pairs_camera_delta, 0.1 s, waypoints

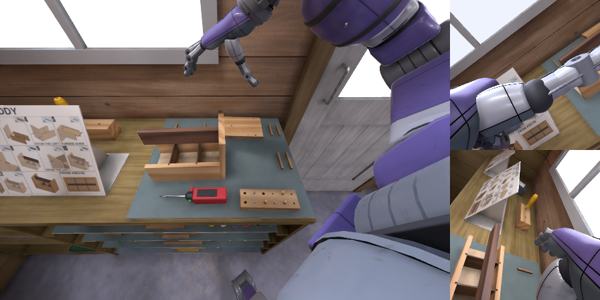R -12 -162 360, -1 65 76, -95 -25 21, 96, tips 14 -35 108, 21 130 107, 4 128 110, -12 128 107. L -408 57 171, 0 65 76, 2 76 -65, 5, tips 123 -19 42, 24 -45 57, 2 -33 62, -10 -38 59. Base. Head -36 49. Camera 501, 0 -66 -75

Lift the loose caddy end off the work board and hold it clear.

R: position x=+1 y=+1 z=+2 grip=-1 thumb thumb_x=+1 thumb_y=-1 thumb_z=-2 index index_x=+0 index_y=+0 index_z=+0 middle middle_x=+0 middle_y=+3 middle_z=-2 ring ring_x=+0 ring_y=+2 ring_z=-2 | L: position x=+0 y=+0 z=+0 grip=+1 thumb thumb_x=+0 thumb_y=+1 thumb_z=+1 index index_x=+0 index_y=+0 index_z=+0 middle middle_x=+0 middle_y=-1 middle_z=+2 ring ring_x=+0 ring_y=+1 ring_z=+0 | base forward=+0 left=+0 turn_left=+0.0 | head pan=+0.8 tilt=+0.0
